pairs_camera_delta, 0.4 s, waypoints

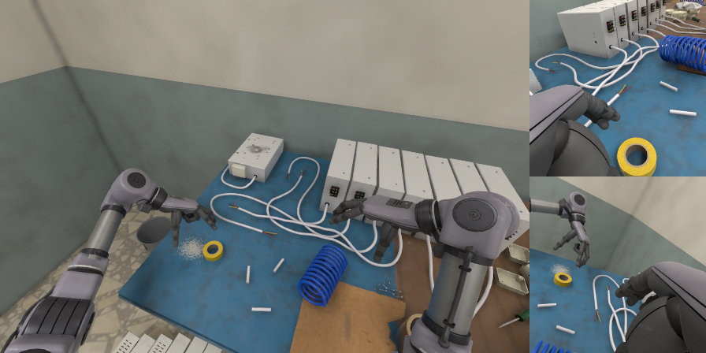R 203 134 518, -32 70 64, -67 -65 37, 96, tips 15 -12 123, 26 105 124, 5 106 125, -16 106 122, -40 102 103. L -208 171 694, 23 93 29, -83 34 -43, 96, tips 15 12 123, 26 -105 124, 5 -106 125, -11 -40 66, -27 -38 60. Base. Head 21 40. Camera 667, 0 -77 -64

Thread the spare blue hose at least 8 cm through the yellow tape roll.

R: position x=-37 y=+109 z=+55 rotation rx=+4.5 ry=-11.2 rz=-0.1 | L: position x=+42 y=+30 z=+25 rotation rx=+0.3 ry=+3.9 rz=+2.5 thumb thumb_x=+0 thumb_y=+0 thumb_z=+0 ring ring_x=+0 ring_y=+0 ring_z=+0 little little_x=+0 little_y=+1 little_z=+0
